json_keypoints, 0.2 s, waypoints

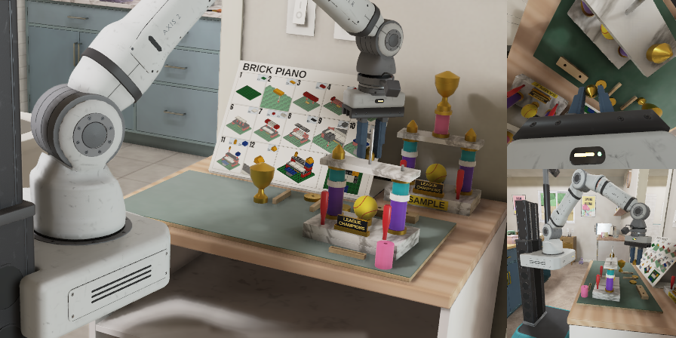R 633 -206 144, 1 0 -100, -80 61 -1, 23. Base. Camera -814 -917 568, 79 54 -28, 57 -82 5
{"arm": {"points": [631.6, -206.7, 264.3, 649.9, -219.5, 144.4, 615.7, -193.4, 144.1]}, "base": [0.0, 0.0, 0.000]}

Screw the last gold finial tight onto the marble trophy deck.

{"arm": {"points": [613.2, -229.4, 287.9, 631.8, -234.9, 168.0, 597.0, -222.6, 167.8]}, "base": [0.1, 0.0, 0.000]}
